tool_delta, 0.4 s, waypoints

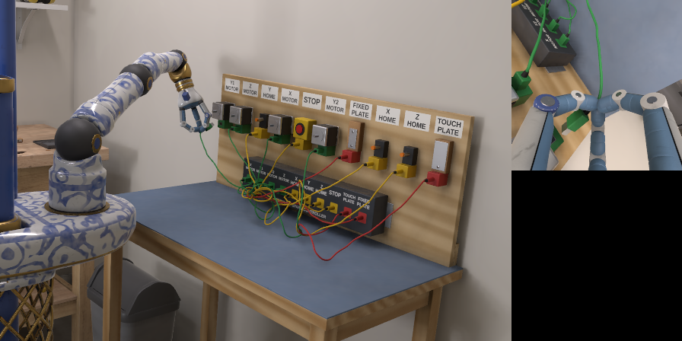R -155 378 2149, 40 89 -22, -77 46 44, 0, tips 0 -6 135, 8 5 129, -7 6 135. Base. Camera 582, 2 23 97, 100 -7 0

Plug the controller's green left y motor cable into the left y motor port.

R547522508490487449499t500510492i497498497m514490489 B500500500
